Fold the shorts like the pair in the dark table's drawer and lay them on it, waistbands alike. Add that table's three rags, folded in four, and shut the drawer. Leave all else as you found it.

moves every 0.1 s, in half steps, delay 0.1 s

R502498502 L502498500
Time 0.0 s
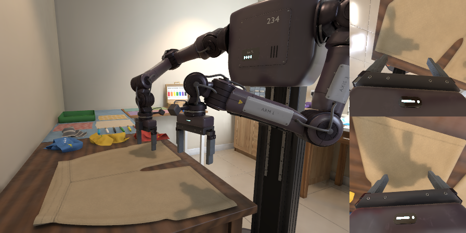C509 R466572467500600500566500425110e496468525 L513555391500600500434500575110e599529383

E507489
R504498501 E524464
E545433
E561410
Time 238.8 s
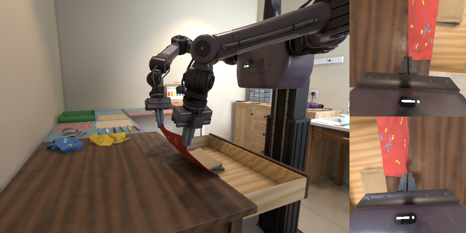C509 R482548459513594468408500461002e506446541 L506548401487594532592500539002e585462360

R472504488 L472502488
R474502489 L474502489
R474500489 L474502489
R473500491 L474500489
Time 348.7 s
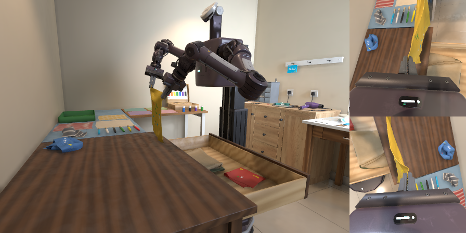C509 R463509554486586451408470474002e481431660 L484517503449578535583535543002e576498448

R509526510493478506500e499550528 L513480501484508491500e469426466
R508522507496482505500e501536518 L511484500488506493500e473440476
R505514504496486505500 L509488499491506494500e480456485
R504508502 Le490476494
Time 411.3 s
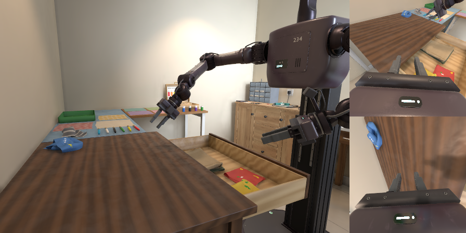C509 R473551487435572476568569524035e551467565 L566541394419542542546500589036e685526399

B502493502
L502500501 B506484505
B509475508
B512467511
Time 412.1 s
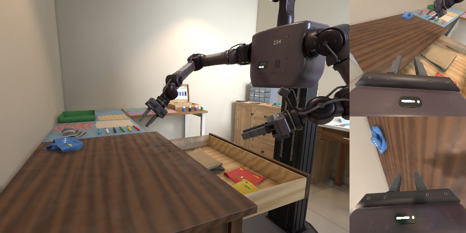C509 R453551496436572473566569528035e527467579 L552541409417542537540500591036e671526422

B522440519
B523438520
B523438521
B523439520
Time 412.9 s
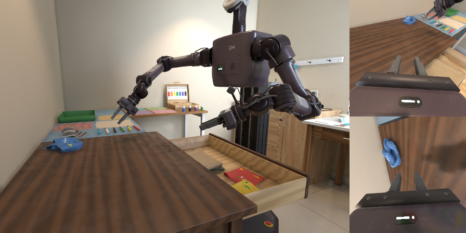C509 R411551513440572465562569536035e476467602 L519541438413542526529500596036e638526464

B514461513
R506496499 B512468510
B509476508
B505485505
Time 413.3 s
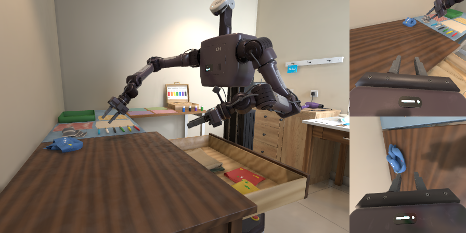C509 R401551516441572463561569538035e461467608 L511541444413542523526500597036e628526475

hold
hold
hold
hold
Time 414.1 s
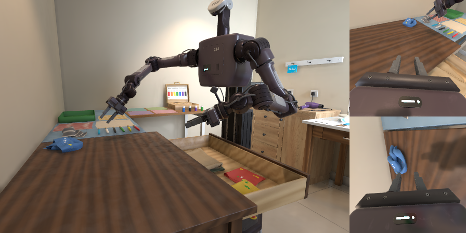C509 R400551516442572463561569538035e460467608 L511541445412542523526500597036e627526476

hold
R493506493
R480518483
R470526474
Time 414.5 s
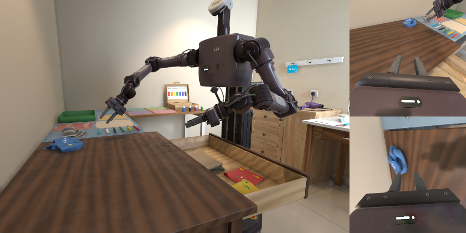C509 R398553514442572463561569538035e460468606 L511541445412542523526500597036e627526476

R463530469500502500497
R460534467
R460534467499502502500
R463532469
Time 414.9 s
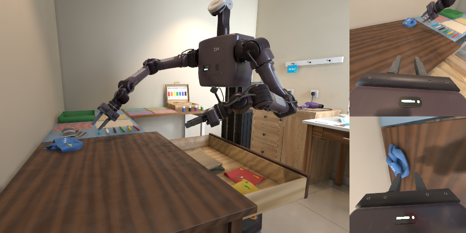C509 R388562506441572464562569537032e458474593 L511541445412542523526500597036e627526476

R465528473
R469524478500502500500
R475524483502502501500
R477522484
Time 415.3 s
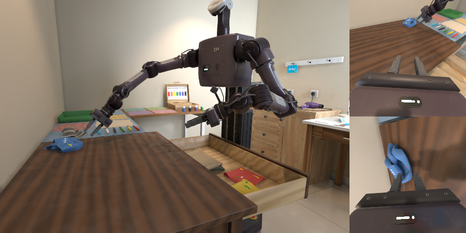C509 R381567501441572464562569537032e459479581 L511541445412542523526500597036e627526476

R479520488499500502497
R481516489499500502497
R481516492500500500500
R484514491
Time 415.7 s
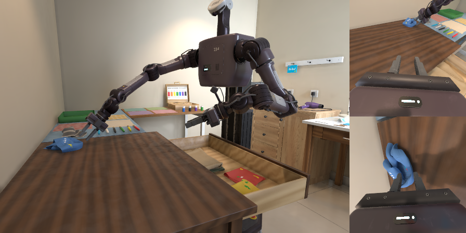C509 R376572498440572464562570537032e462484572 L511541445412542523526500597036e627526476

R486514492500500500497
R491512496
R494506498
R498502499
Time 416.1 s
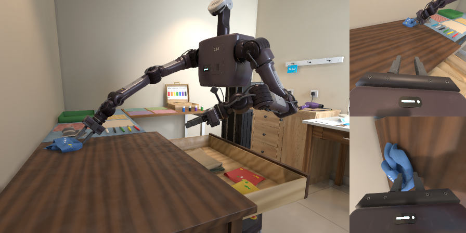C509 R373575496441572464562569537029e466488564 L511541445412542523526500597036e627526476

R502500501
hold
hold
hold
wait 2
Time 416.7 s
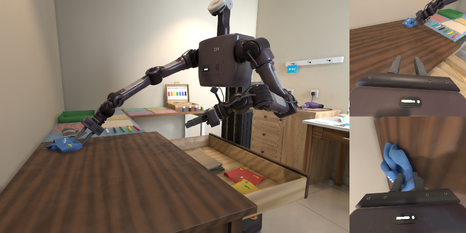C509 R373576496440572464562569537029e467489562 L511541445412542523526500597036e627526476

R504496505
R505496506
hold
hold
hold
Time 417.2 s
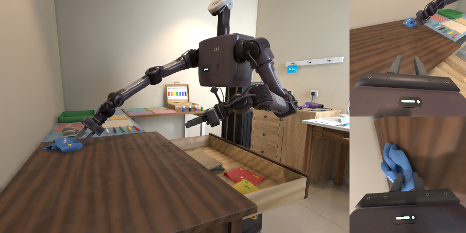C509 R373576496440572464562569537029e467488563 L511541445412542523526500597036e627526476

R503496502500500500493
hold
R505498503
hold
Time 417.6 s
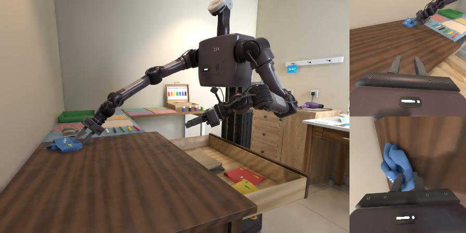C509 R373576496440572464562569537029e467488563 L511541445412542523526500597036e627526476

hold
hold
R505496503500500500488
R507500505
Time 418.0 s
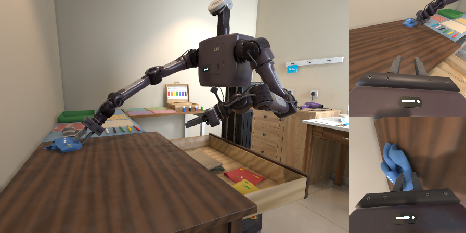C509 R373576496440572464562569537010e467488563 L511541445412542523526500597036e627526476

R508502506500500500490
R508504506
R508504506
hold
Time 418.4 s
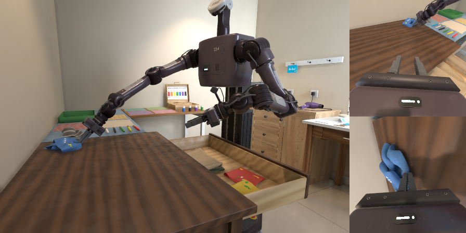C509 R375577497441572465562569537002e466489564 L511541445412542523526500597036e627526476

R505500503
hold
hold
hold
R507488505
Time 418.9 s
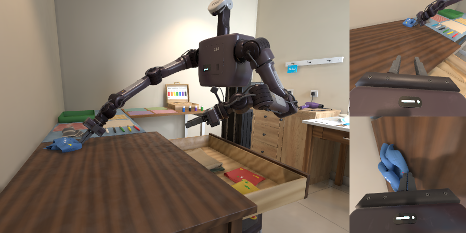C509 R375577497441572464562569537002e466489564 L511541445412542523526500597036e627526476

R508478506
R511468508
R517462507e480466532
R520454507
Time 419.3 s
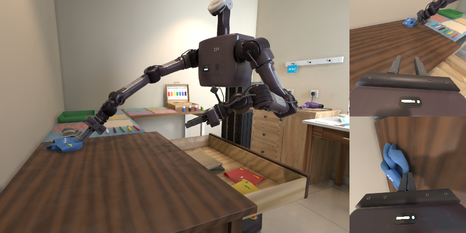C509 R377571498440572464562569537002e462483573 L511541445412542523526500597036e627526476

R524450507
R529450508
R531448507
R534446507502498497500
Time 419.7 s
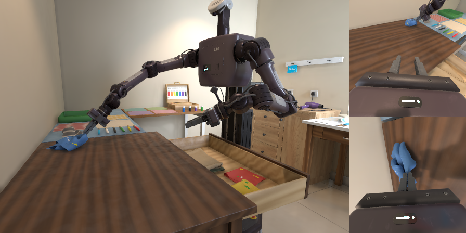C509 R382562499440572464562569537002e458475583 L511541445412542523526500597036e627526476

R539444508503496495500
R545442509505494493500
R551442511505494493500e497464529
R555440509503494492500e498460528
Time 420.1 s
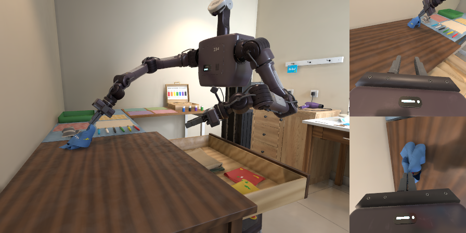C509 R392548501445575464563566542002e457467592 L511541445412542523526500597036e627526476

R559440510505494493500e499468529
R562442509505494493500e500476527
R563442508505494493500e501474520
R563442508505494493500e501472516
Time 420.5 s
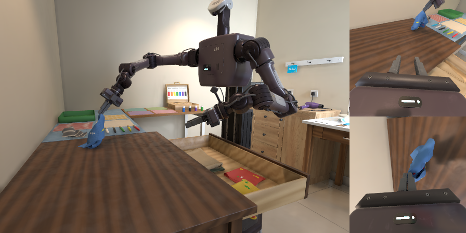C509 R404536503449578464564562546002e458460599 L511541445412542523526500597036e627526476

R561442506505494493500
R563446505506494492500
R563450505506494492500
R563450505505494493500
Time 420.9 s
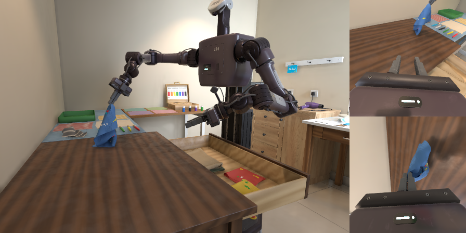C509 R417524504455582465564557551002e458455602 L511541445412542523526500597036e627525476

R564450503505492493500
R565452502507492493500
R566454500507492493500
R567454498505492493500e503462485
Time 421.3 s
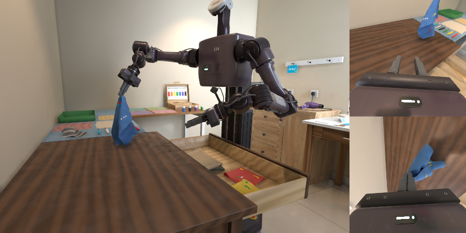C509 R431513505461585466564552557002e459450602 L511541445412542523526500597036e627525476

R567454498505492493500e506450487
R569454499506492495500e510442482
R570456498506492495500e513438482
R566460497505494493500e517438483
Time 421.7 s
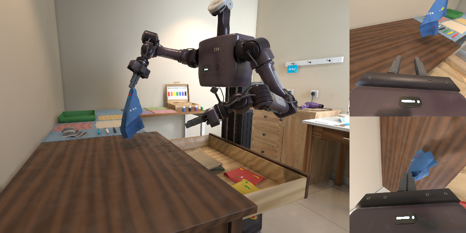C509 R446503504466588467562547563002e461437599 L511541445412542523526500597036e627526476

R560464498505494493500e519442484
R547472499503494495500e519452487
R534480500502496497500e517462490
R519490501e510480492
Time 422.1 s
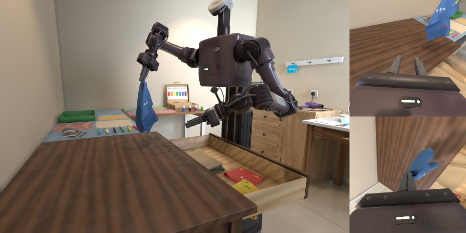C509 R458496503471590468561543567002e465426597 L511541445412542523526500597036e627526476

hold
hold
hold
hold
